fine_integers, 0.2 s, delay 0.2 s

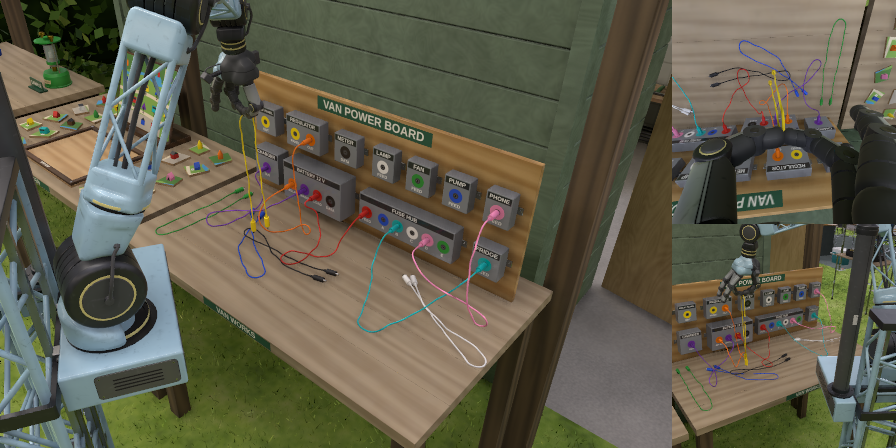R 434 529 408, 9 13 -99, -39 92 8, 0, tips 0 -10 158, 30 95 176, 0 8 161, -30 94 177. Base. Camera 178 -888 985, 29 79 -54, 94 -34 1
43381,52894,40751,-5909,29626,1598,0,0,-1049,15782,3034,9478,17627,0,771,16086,-3034,9419,17662,0,0,0

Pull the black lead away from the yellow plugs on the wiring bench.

43378,52894,40763,-5910,29625,1598,28,0,1131,14078,3034,9490,17639,0,-2725,13081,-3034,9408,17671,-4,0,2
